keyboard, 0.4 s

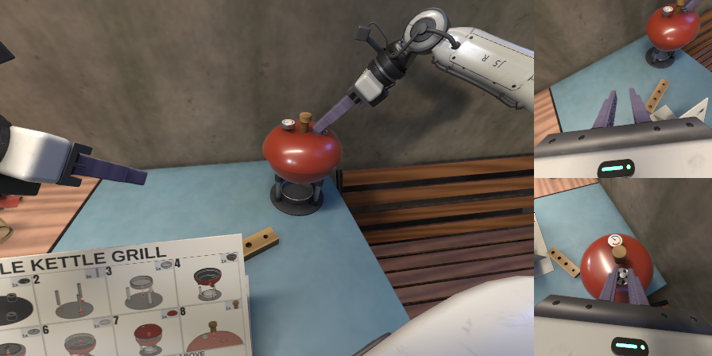R 141 254 516, -52 81 28, 47 1 88, 21. L -238 232 285, 21 75 63, 95 0 -31, 30. Base. Head -27 40. Camera 516, 0 64 77, 100 0 0

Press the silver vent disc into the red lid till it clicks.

R> d8 r26 s4 z40
